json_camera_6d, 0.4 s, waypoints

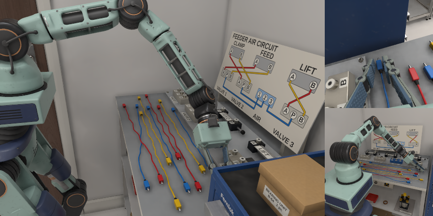R 173 217 676, 16 89 -43, -97 7 -21, 21. Base. Camera 504, 2 -90 -43
{"arm": {"position": [0.173, 0.217, 0.676], "rotation": [0.158, -0.450, -0.879, -0.975, 0.071, -0.211], "gripper": 0.021}, "base": [0.000, 0.000, 0.000]}

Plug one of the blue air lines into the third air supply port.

{"arm": {"position": [0.173, 0.217, 0.677], "rotation": [0.157, -0.451, -0.879, -0.974, 0.074, -0.213], "gripper": 0.000}, "base": [0.000, 0.000, 0.000]}
